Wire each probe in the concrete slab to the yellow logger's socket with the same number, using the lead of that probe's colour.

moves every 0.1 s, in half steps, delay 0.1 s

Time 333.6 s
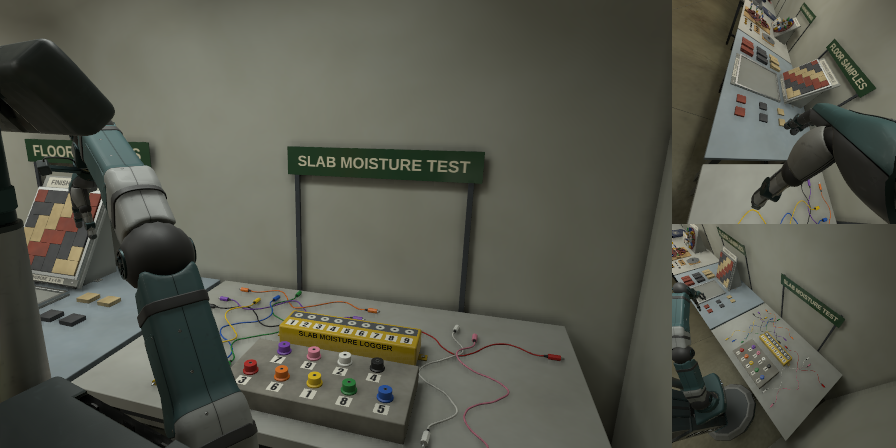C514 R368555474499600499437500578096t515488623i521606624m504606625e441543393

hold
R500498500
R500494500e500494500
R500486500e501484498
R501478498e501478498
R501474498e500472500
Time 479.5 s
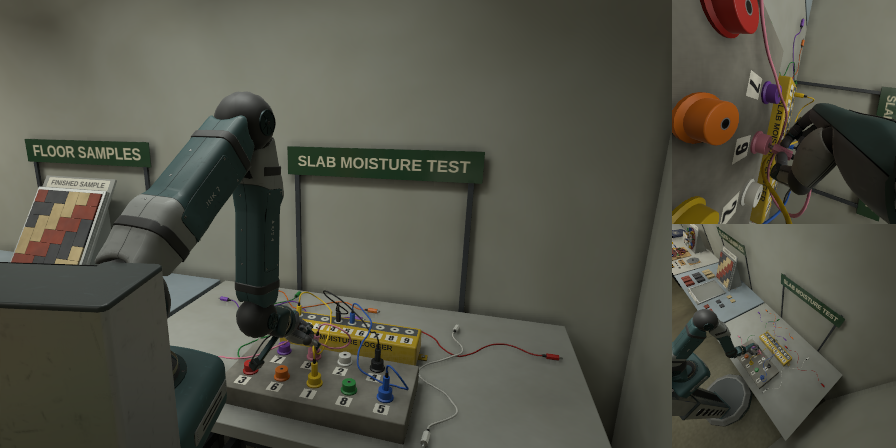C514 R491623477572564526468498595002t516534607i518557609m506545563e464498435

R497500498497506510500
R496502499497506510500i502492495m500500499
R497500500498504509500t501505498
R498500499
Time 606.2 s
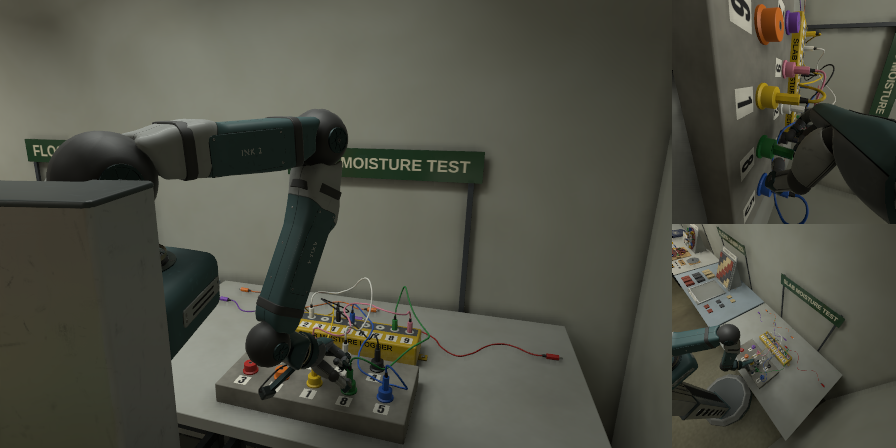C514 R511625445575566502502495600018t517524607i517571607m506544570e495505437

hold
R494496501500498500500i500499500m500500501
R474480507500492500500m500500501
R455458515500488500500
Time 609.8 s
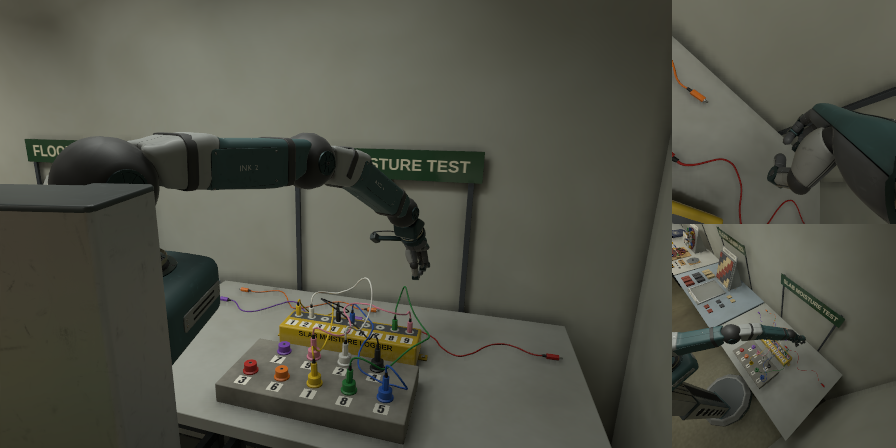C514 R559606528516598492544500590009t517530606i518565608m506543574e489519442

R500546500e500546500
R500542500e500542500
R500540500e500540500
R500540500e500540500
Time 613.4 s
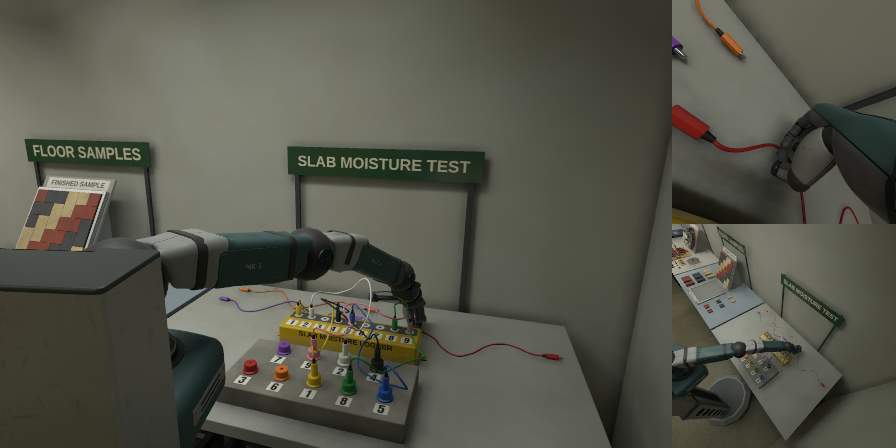C514 R558644528516598492544500590000t517537607i519554607m506543574e489558442

Rt500504500i500496500
Rt500504500i501496499
Rt500505500
Rt501504498
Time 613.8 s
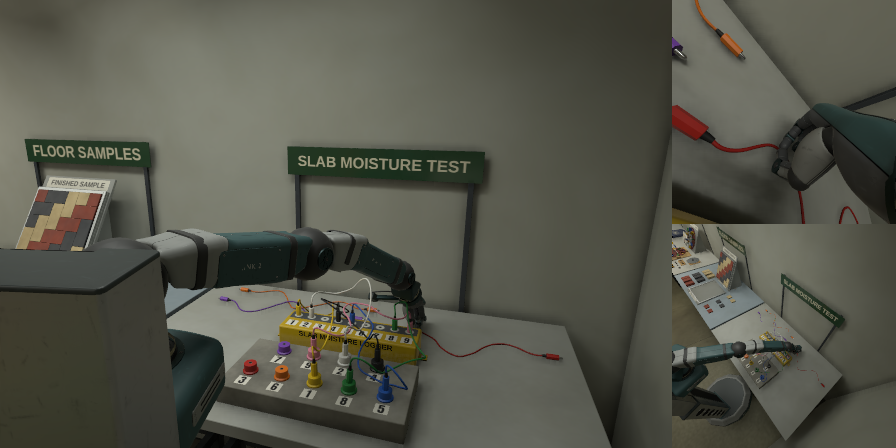C514 R558644528516598492544500590000t518539608i519552608m506543574e489558442

Rt501509494i501491494m500500497
Rt502514490i503486490
Rt502515490i502486490m500500497
Rm500500497
Rm500500497
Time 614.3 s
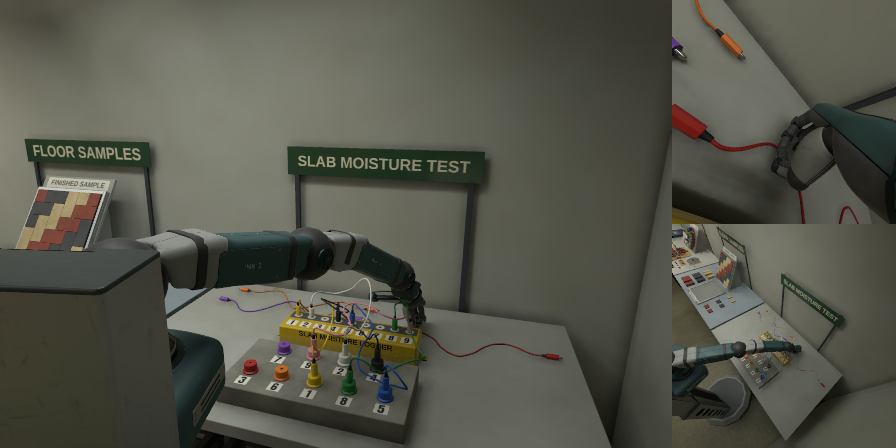C514 R558644528516598492544500590000t518539607i520552608m506543572e489558442

Rt502515490m500500497
R504508495m500500497
Rm500500497
Rm500500497
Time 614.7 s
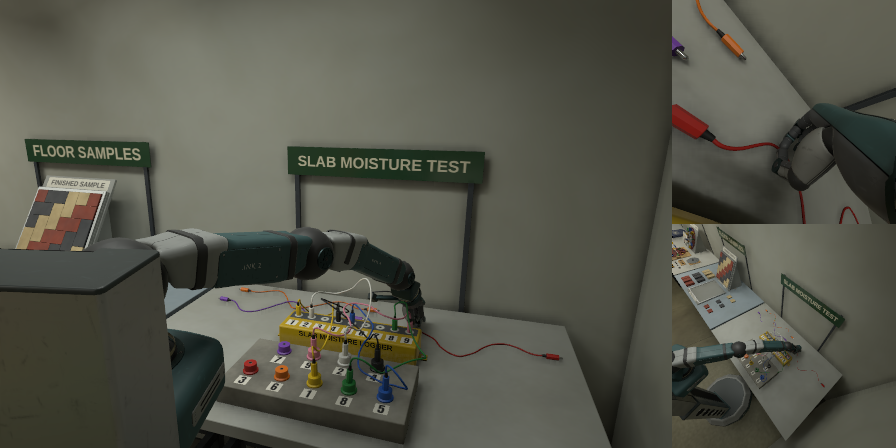C514 R558644528516598492544500590000t518539607i519552608m506544568e489558442

R502506497m500500497
R502500497m500500497
R502490497m500501498
R501476498
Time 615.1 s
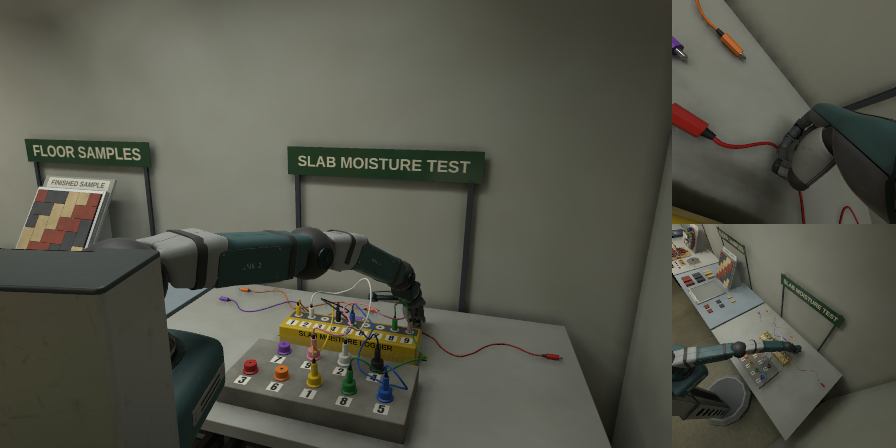C514 R558644528516598492544500590000t518539607i519552608m507544564e489556442

R500466500t502514491i503487492m500501499
R499462502t501509494i502491495m500501499
R500464500t501507496i502493496
R500478500t501508495
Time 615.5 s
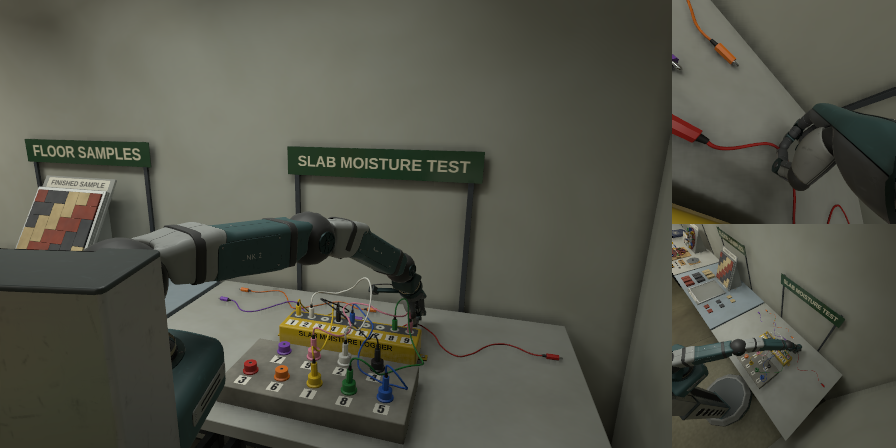C514 R558638528516598492544500590000t518539607i519552608m507545563e489550442

hold
R500500500
hold
hold
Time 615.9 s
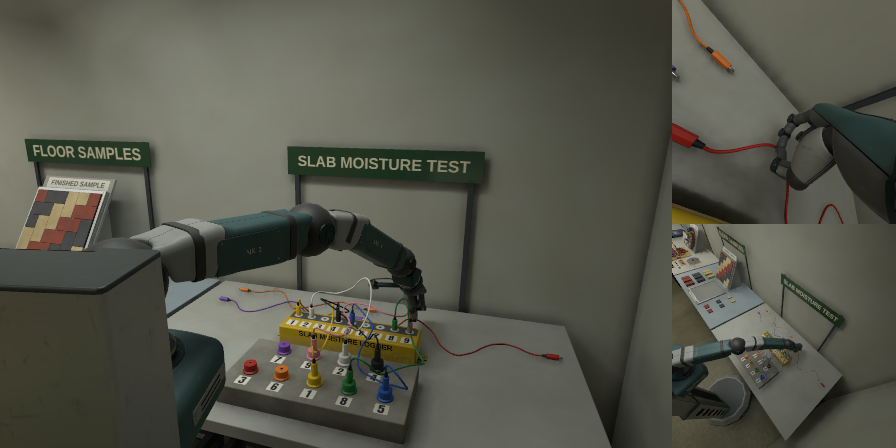C514 R558635528516598492544500590000t520539607i523551608m507545562e489547442

hold
R498500499
hold
hold
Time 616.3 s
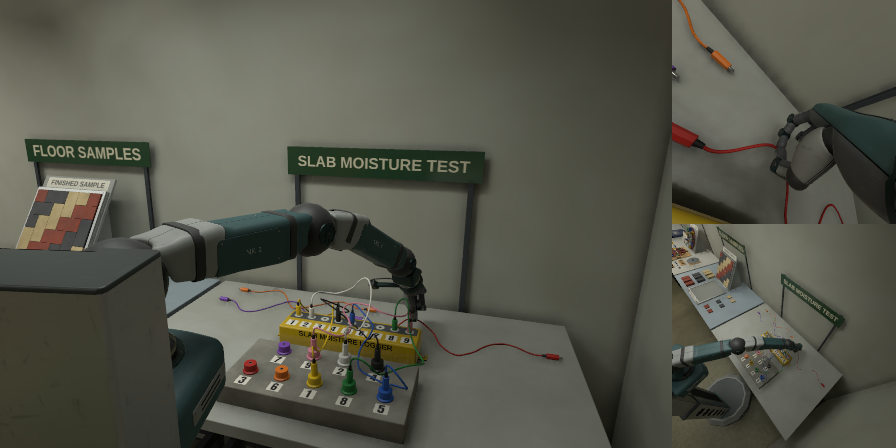C514 R558635528516598492544500590000t520539607i523551608m507545562e489546442

hold
R500476500
R503448500
R506420499t499509495i497493495
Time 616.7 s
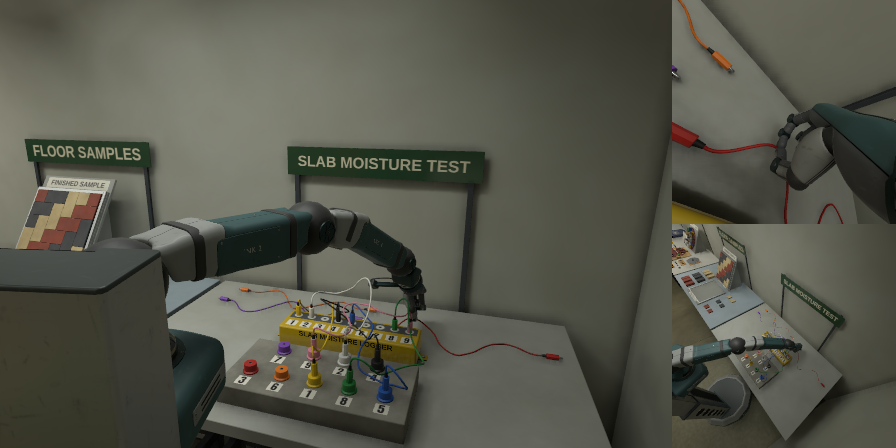C514 R558632528516598492544500590000t520539607i523551608m507545562e489541442

R507404501499502502500t499508495
R512392501
R517388501500502500500
R523386500
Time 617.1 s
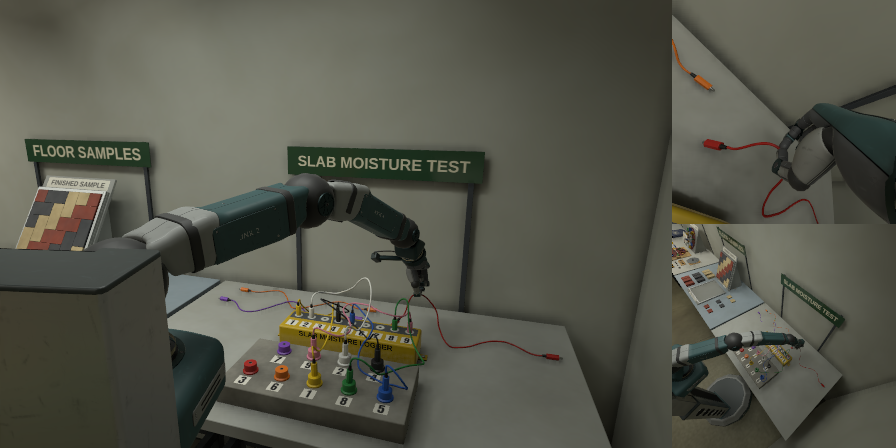C514 R560614528516598492544501590000t517539607i519552608m507545562e489531441

R527388501500502500500
R527388501504504498500
R526388503508504493500
R522386502510502490500
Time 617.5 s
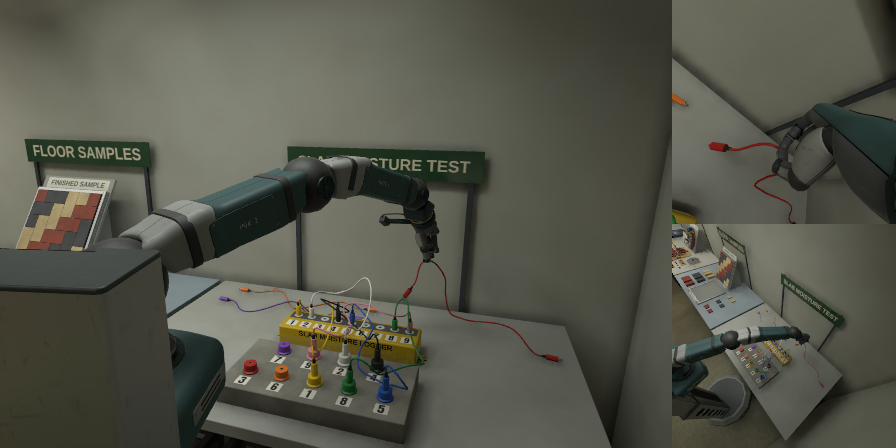C514 R565590528517598493546499589000t517539607i519552608m507545562e489524439

R518388504510500490500
R509386507511500489500
R503386510511500489500
R494386511513498490500
